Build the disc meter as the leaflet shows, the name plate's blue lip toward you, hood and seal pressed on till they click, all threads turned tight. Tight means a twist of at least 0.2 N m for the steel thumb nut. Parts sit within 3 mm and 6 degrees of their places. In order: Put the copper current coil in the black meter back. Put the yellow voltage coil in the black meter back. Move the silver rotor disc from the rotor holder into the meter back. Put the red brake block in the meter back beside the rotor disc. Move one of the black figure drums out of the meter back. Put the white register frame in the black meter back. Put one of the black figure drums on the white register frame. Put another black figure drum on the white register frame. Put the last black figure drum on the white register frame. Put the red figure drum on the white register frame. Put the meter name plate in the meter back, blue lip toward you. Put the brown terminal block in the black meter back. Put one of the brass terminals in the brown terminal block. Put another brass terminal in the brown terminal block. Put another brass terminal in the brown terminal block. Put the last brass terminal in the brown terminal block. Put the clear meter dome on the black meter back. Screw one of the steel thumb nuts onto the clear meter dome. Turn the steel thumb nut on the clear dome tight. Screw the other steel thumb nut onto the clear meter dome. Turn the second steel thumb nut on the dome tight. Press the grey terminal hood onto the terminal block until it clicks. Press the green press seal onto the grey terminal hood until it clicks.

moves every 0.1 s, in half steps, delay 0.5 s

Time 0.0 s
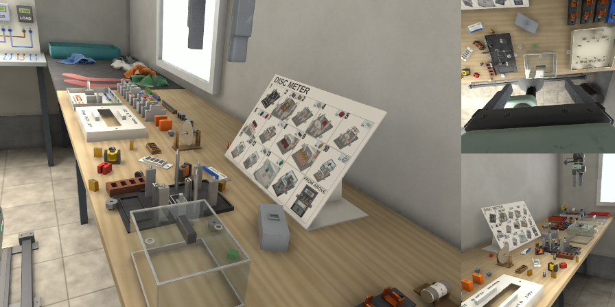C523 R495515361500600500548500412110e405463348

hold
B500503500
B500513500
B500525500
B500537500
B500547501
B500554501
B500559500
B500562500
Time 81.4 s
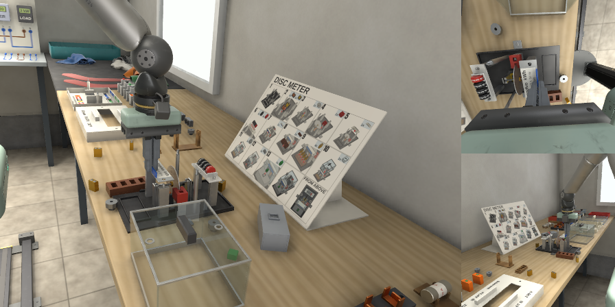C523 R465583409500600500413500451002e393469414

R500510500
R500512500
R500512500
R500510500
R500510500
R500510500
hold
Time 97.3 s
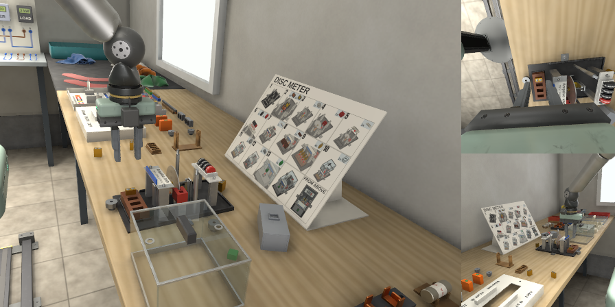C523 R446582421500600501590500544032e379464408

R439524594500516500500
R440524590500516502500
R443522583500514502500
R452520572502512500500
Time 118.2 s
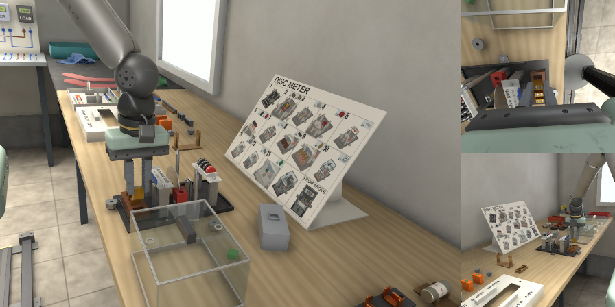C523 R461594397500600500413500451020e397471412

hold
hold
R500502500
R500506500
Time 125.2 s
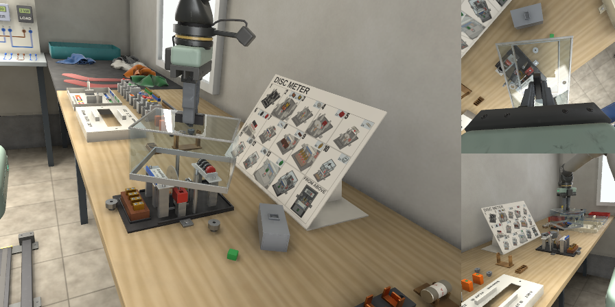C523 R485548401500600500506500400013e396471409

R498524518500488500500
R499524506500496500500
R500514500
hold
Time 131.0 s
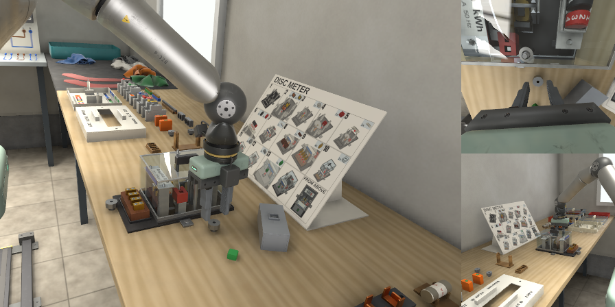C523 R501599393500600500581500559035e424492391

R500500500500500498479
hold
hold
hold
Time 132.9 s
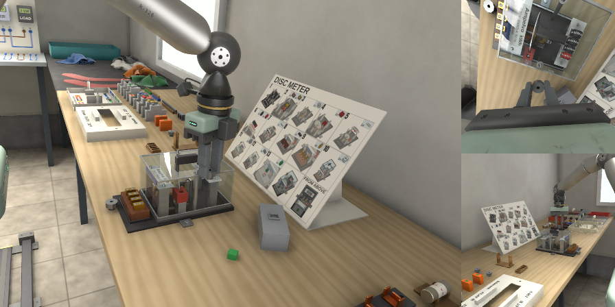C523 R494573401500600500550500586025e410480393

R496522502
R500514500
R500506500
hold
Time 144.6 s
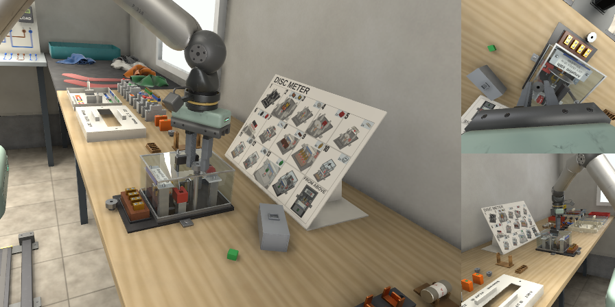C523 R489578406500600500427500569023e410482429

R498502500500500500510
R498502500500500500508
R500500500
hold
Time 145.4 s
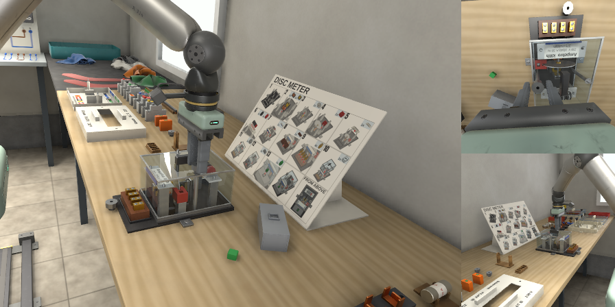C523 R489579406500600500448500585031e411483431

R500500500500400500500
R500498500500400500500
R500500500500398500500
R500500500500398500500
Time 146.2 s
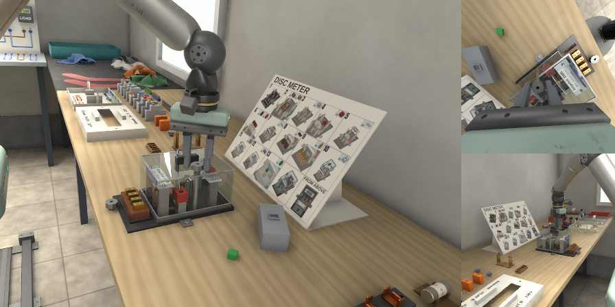C523 R489578406500600500401500490031e410480421

R500500500500400500500
R500500500500398500500
R500500500500398500500
R500500500500400500500
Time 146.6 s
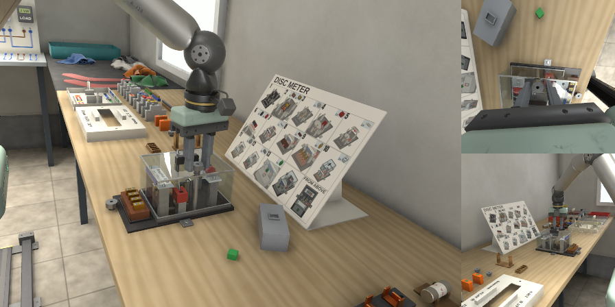C523 R489579406500600500445500417031e409479416

R500500500498400500500
R500500500498398500500
R500500502500398500500
R500500500500400500500
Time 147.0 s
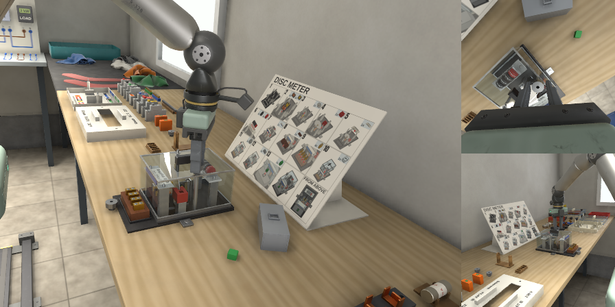C523 R489578406500600500511500401031e409478410

R500500500500400500500
R500500500500398500500
R500500500500398500500
R500502500500400500500
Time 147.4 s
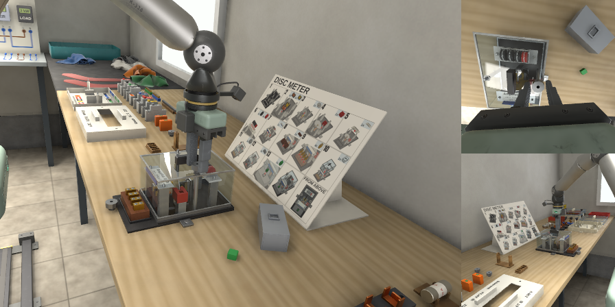C523 R489578406500600499583499445031e409478405

R500502500500400500500
R500500500500398500500
R500498500500398500500
R500500500500398500500
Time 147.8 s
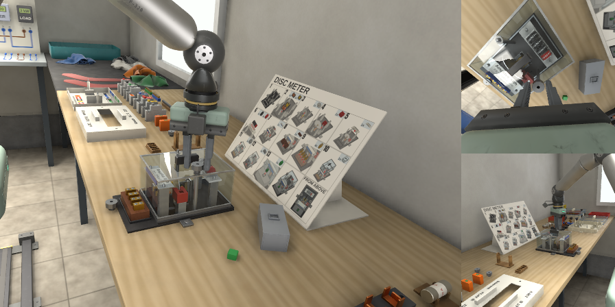C523 R489578406501600500598499520031e409478400

R500500500500422500500
R500500500500464500500
hold
hold
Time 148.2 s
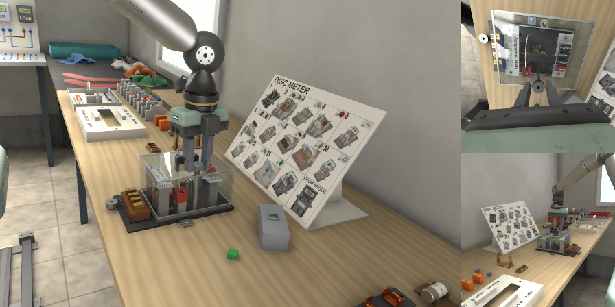C523 R489578406501600500555500583031e409479395

R500500500500502500484
hold
hold
hold
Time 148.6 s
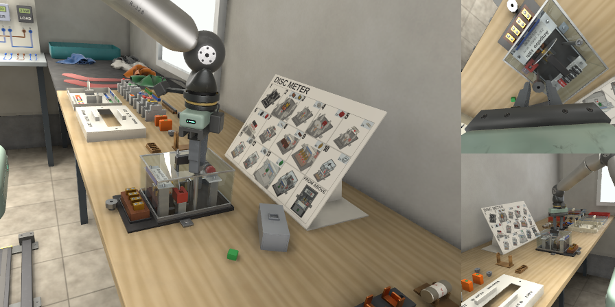C523 R489578406501600500522500598031e409479392

R500500500500500500491
hold
hold
R500500500500544500500
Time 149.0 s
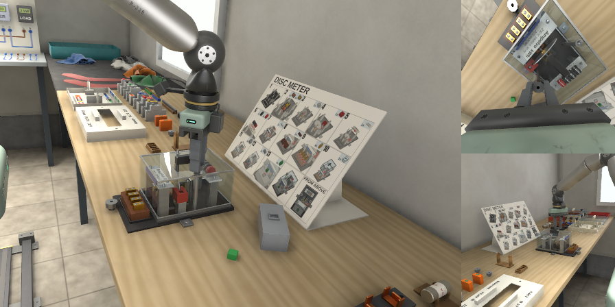C523 R489578406501600500523500597023e409479392

R500500500500588500500
R500500500500600500500
R500500500500600500500
R500500500500602500500
R500500500500602500500
R500500500500600500500
R500500498500602500500
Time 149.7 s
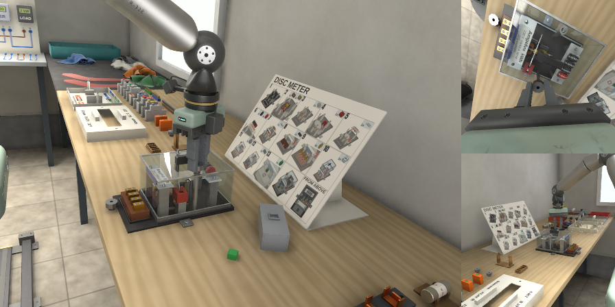C523 R489578406501600500575500566023e409479396

R500500498500602500500
R500500498500600500500
R500500500500602500500
R500500500500602500500
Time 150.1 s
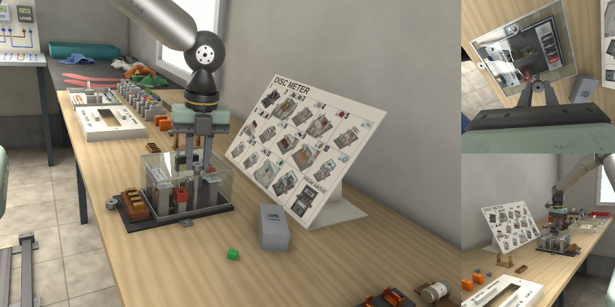C523 R489579406500600500600500503023e409478402

R500500498500602500500
R500500498500602500500
R498500498500602500500
R498502500500600500500
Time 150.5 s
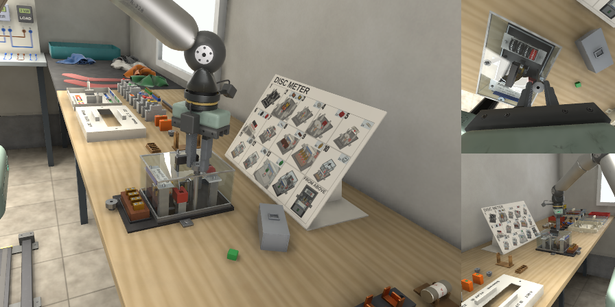C523 R489579406500600499573500431023e409478407

R498502500500602500500
R498502500500602500500
R498502500500600500500
R498502500500600500500
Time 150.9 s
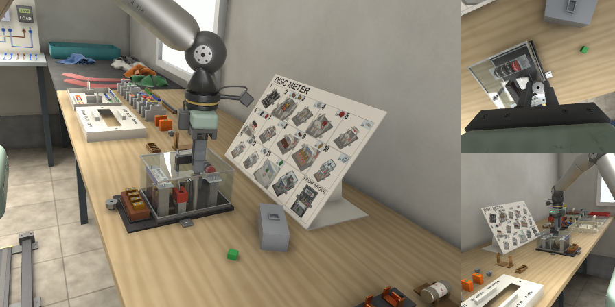C523 R489579406500600500503500400023e409478412

R498502500500602500500
R498502500500602500500
R498502500500602500500
R498502500500602500500
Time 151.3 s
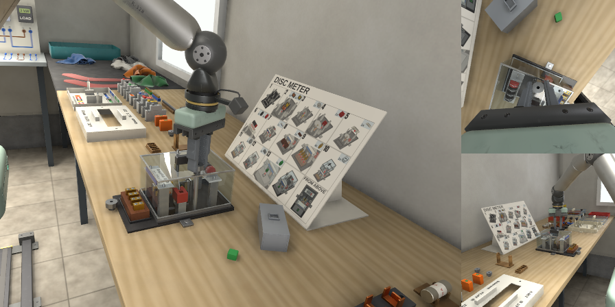C523 R489579406499600500432500427023e410479417

R500502500500602500500
R500502500500600500500
R500502500500600500500
R500502500500594500500
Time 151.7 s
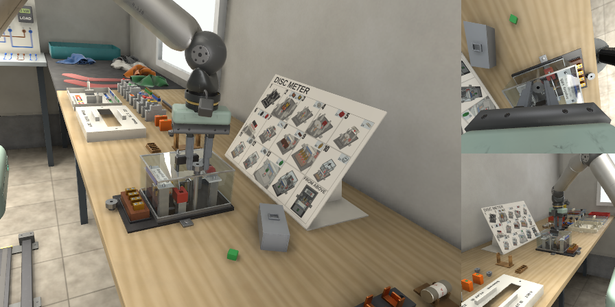C523 R489579406500600500400500497023e410480423

R500502500500558500500
R500502500500520500500
hold
hold
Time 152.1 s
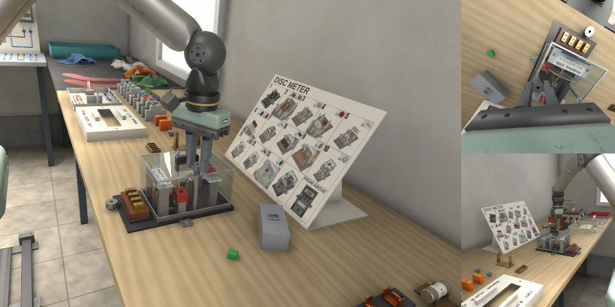C523 R489579406500600501427500569023e411482429

R500502500500500500510
R500502500500500500508
hold
hold
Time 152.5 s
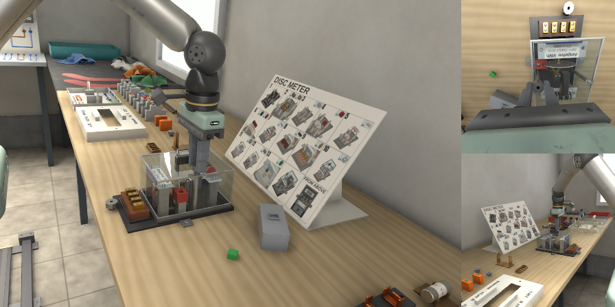C523 R489579406500600501447500585023e411483431

R500500500500476500500
R500500500500434500500
R500498498500408500500
R500498500500400500500
R500500500500398500500
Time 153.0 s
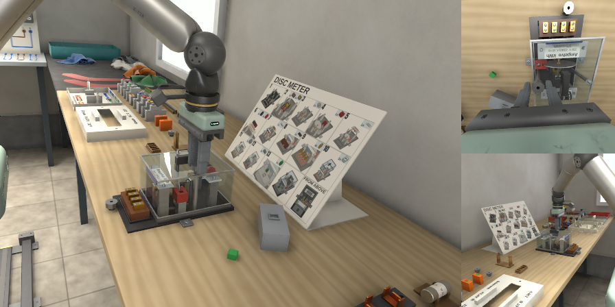C523 R489579406500600501447500585031e411483431

R500500500500398500500
R500500500500398500500
R500500500500400500500
R500500500500400500500
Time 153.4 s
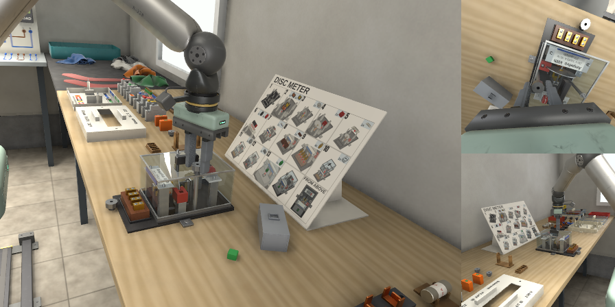C523 R489579406500600500408500538031e410481426

R500500500500398500500
R500500500500398500500
R500500500500400500500
R500500500500400500500
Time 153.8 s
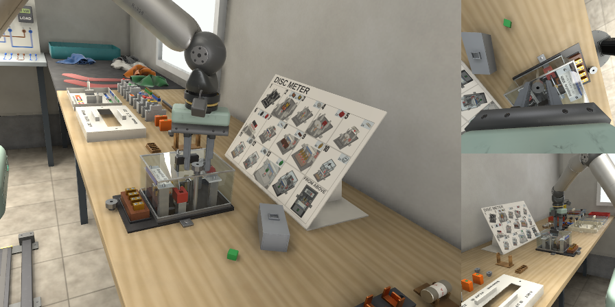C523 R489579406500600500408500462031e410480420

R500500500500398500500
R500500500500398500500
R500500500500400500500
R500500500500400500500
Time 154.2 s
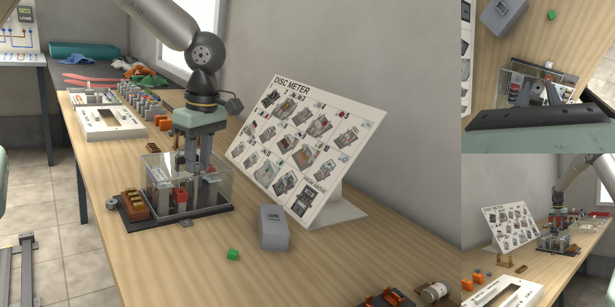C523 R489579406500600500453500412031e409479414

R500500500500398500500
R500500500500398500500
R500500500500398500500
R500500500500398500500
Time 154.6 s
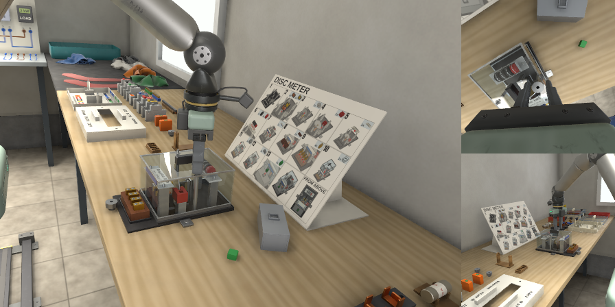C523 R489579406500600500538500408031e409478409

R500500500500400500500
R500500500500400500500
R500500502500398500500
R500500502500398500500
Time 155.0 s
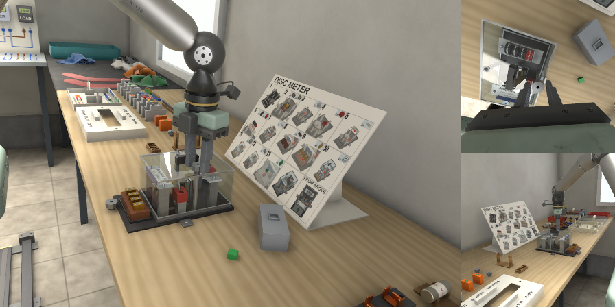C523 R489579406500600500593500462031e409478404

R500500500500400500500
R500500500500400500500
R500500500500400500500
R500500500500422500500
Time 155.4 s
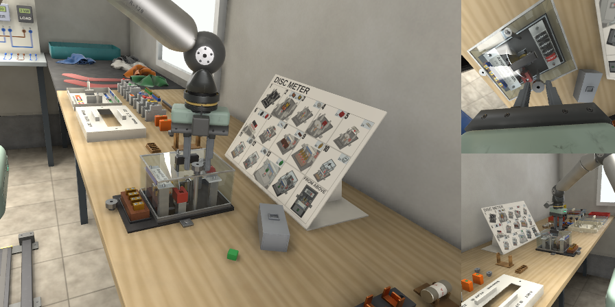C523 R489579406500600500596500530031e409479399

R500500500502464500500
hold
R500500500500500500500
R500500500500500500484
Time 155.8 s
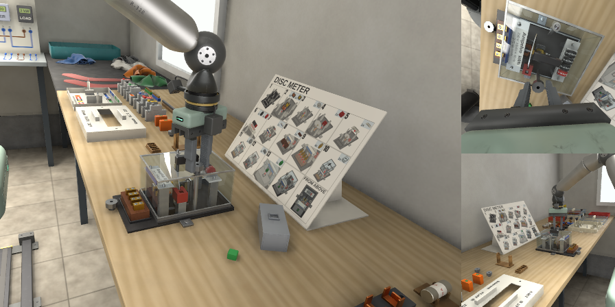C523 R489579406500600500547500588031e410479393

hold
hold
hold
hold
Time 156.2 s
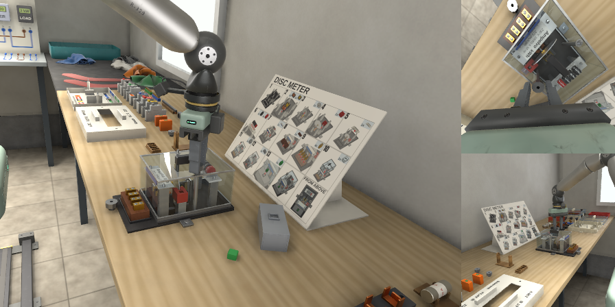C523 R489579406500600501523499597031e410480392

R500500500500500500491
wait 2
R500500500500544500500
R500502500500588500500
R500502500500600500500
R500502500500600500500
R500502500500602500500
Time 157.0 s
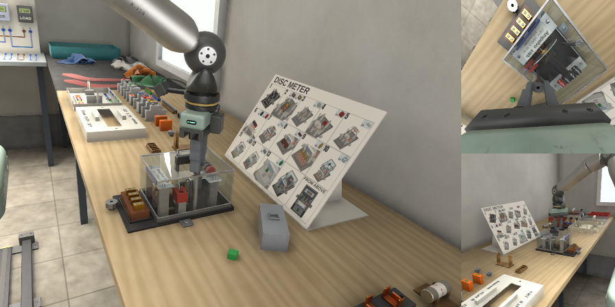C523 R489579406500600501523499597023e410480392

R500502500500602500500
R500502500500602500500
R500502500500602500500
R500502500500602500500
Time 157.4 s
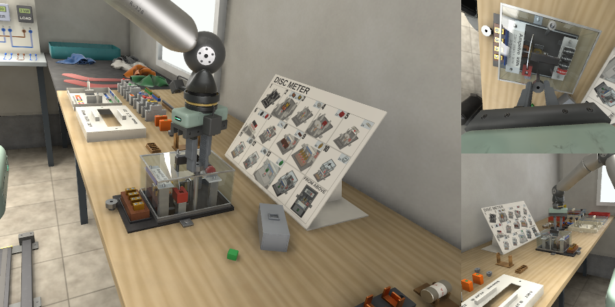C523 R489579406501600501581499558023e409479397

R500502498500600500500
R500502498500600500500
R500502500500602502500
R500502500500602502500
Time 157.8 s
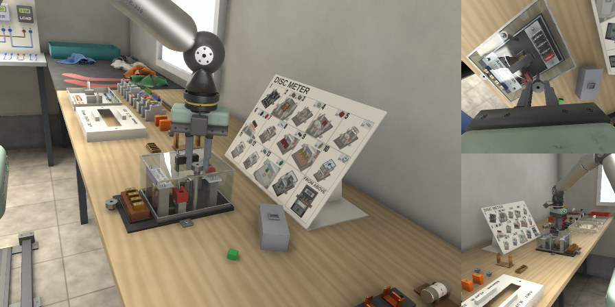C523 R489579406501600500599499483023e409478403

R500502500500602500500
R498502500500602500500
R498502500500600500500
R498502500500600500500
